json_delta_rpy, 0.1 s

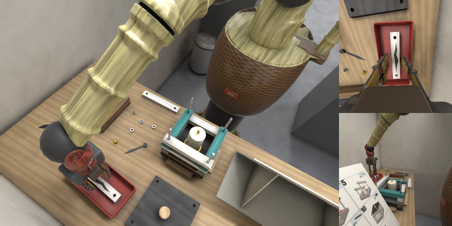R 785 -170 54, 0 0 -100, 100 1 0, 40. Base. Camera 813 66 695, -48 -27 -83, -60 80 8

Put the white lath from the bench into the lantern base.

{"arm": {"position": {"x": -10.4, "y": -1.2, "z": 6.5}, "grip": 0.34}}
